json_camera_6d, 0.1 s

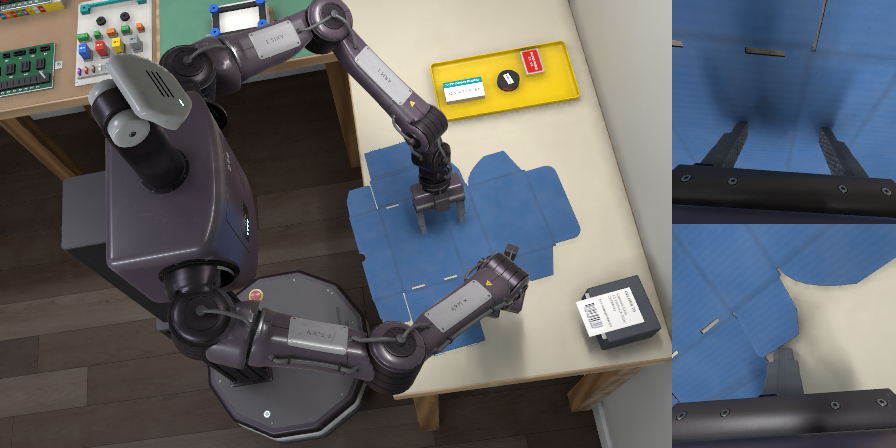R 333 165 1558, 9 21 97, 96 23 -14, 0. L 245 -4 1655, 22 69 70, 96 -28 -3, 80. Base. Camera 1561, -14 -38 -91
{"right": {"position": [0.333, 0.165, 1.558], "rotation": [0.256, -0.950, 0.181, 0.963, 0.233, -0.138], "gripper": 0.000}, "left": {"position": [0.245, -0.004, 1.655], "rotation": [-0.175, -0.673, 0.718, 0.960, -0.278, -0.026], "gripper": 0.080}, "base": [0.000, 0.000, 0.000]}

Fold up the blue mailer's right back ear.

{"right": {"position": [0.332, 0.159, 1.554], "rotation": [0.267, -0.962, 0.058, 0.963, 0.263, -0.066], "gripper": 0.000}, "left": {"position": [0.247, 0.001, 1.664], "rotation": [-0.176, -0.675, 0.717, 0.960, -0.279, -0.027], "gripper": 0.080}, "base": [0.000, 0.000, 0.000]}
